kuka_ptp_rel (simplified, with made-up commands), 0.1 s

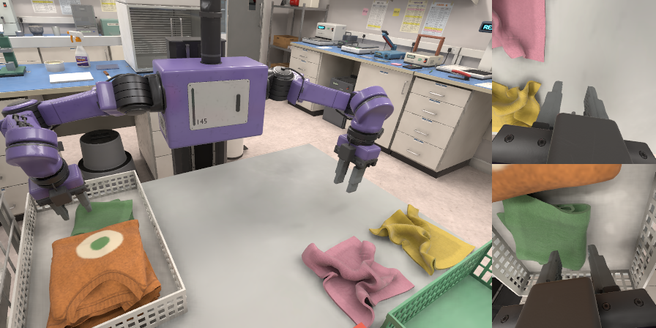R joints 125 113 60 127 -27 -146 74, 276 -428 853, -26 12 -96, 8 -99 -15, 40. L joints 74 52 118 106 -45 -131 13, 492 218 911, 0 -7 -100, -100 -8 0, 34. Torso joints 646. Base. Camera 926 -301 1319, -77 39 -51, 42 90 5

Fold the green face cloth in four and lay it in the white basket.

R: PTP_REL {A1 -1.70, A2 -1.35, A3 2.76, A4 1.18, A5 2.05, A6 -0.71, A7 2.92}
